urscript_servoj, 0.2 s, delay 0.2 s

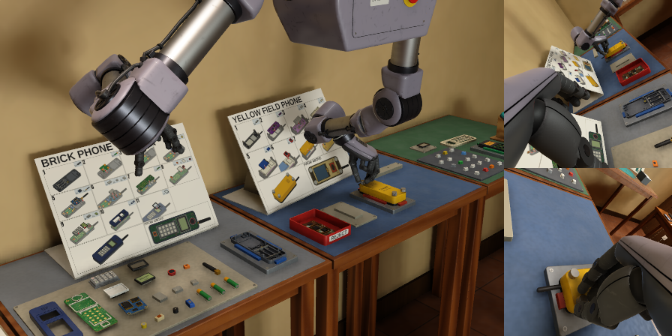R joints 2 3 68 -23 -96 135, 308 -394 59, 0 0 -100, -68 -73 0, 10, tips 15 34 125, 22 60 126, 5 57 125, -12 43 56, -28 40 51. L joints -18 53 125 90 -68 -58, 319 282 289, 0 -17 -99, -18 97 -17, 96, tips 15 12 123, 26 -105 124, 5 -106 125, -16 -106 122, -40 -102 103. Torso joints 731. Base. Camera -832 924 767, 73 -58 -36, -63 -78 -3
servoj([0.0289, 0.0606, 1.1949, -0.4012, -1.6760, 2.3582]) # right
rq_move(230) # right
set_thumb([0.015, 0.034, 0.125]) # right
set_index([0.022, 0.060, 0.126]) # right
set_middle([0.005, 0.057, 0.125]) # right
set_ring([-0.012, 0.043, 0.056]) # right
set_little([-0.028, 0.040, 0.051]) # right
servoj([-0.3096, 0.9306, 2.1803, 1.5647, -1.1909, -1.0154]) # left
rq_move(0) # left
set_thumb([0.015, 0.012, 0.123]) # left
set_index([0.026, -0.105, 0.124]) # left
set_middle([0.005, -0.106, 0.125]) # left
set_ring([-0.016, -0.106, 0.122]) # left
set_little([-0.040, -0.102, 0.103]) # left
set_torso([0.731])
set_base([0.000, 0.000, 0.0000])

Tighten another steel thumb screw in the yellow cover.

servoj([-0.2410, 0.0522, 1.4212, -0.6533, -1.1586, 1.6739]) # right
rq_move(202) # right
set_thumb([0.015, 0.029, 0.125]) # right
set_index([0.023, 0.065, 0.126]) # right
set_middle([0.005, 0.064, 0.125]) # right
set_ring([-0.012, 0.040, 0.063]) # right
set_little([-0.027, 0.038, 0.057]) # right
servoj([-0.3091, 0.9285, 2.1804, 1.5632, -1.1915, -1.0153]) # left
set_base([0.000, 0.000, 0.0001])
